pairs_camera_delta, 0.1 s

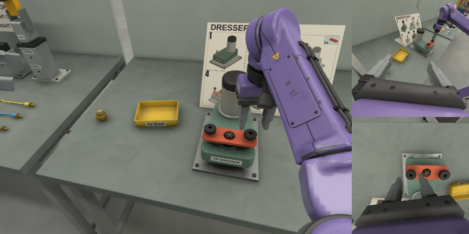R 185 13 526, 7 74 67, -100 1 10, 44. L -357 -100 477, 88 1 47, 35 64 -68, 94. Base. Camera 1391, -7 -74 -67

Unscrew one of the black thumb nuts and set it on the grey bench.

R: position x=+1 y=+16 z=+13 rotation rx=+0.4 ry=+4.7 rz=+4.2 | L: position x=+0 y=+0 z=+0 | base forward=+0 left=+0 turn_left=+0.0
